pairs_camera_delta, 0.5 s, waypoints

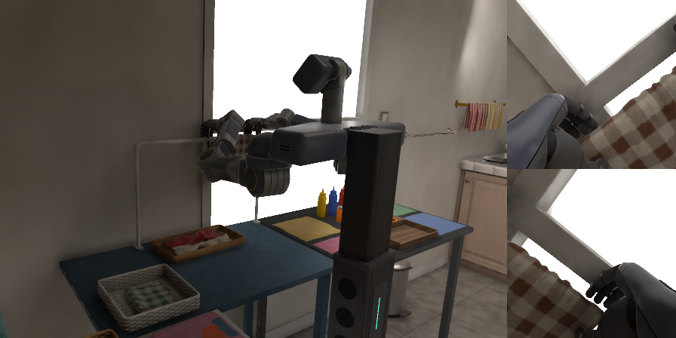R -19 -153 1906, -41 69 59, -53 -71 47, 41, tips 14 19 124, 21 75 126, 4 75 125, -13 75 122, -28 77 110. L -181 -131 1788, -34 68 65, 41 73 -55, 41, tips 15 -19 124, 22 -75 126, 4 -75 125, -12 -76 122, -27 -78 109. Base. Camera 706, 4 -98 -22

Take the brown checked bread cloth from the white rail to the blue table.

R: position x=+0 y=+0 z=+0 rotation rx=+0.0 ry=-0.1 rz=+0.0 grip=-1 thumb thumb_x=+0 thumb_y=+0 thumb_z=+0 index index_x=+0 index_y=-1 index_z=+0 middle middle_x=+0 middle_y=+0 middle_z=+0 ring ring_x=+0 ring_y=+0 ring_z=+0 little little_x=+0 little_y=+0 little_z=+0 | L: position x=+2 y=-1 z=-1 rotation rx=+0.1 ry=+0.0 rz=+0.0 grip=+1 thumb thumb_x=+0 thumb_y=+0 thumb_z=+0 index index_x=+0 index_y=+0 index_z=+0 middle middle_x=+0 middle_y=+0 middle_z=+0 ring ring_x=+0 ring_y=+1 ring_z=+0 little little_x=+0 little_y=+0 little_z=+0 | base forward=+0 left=+0 turn_left=+0.0
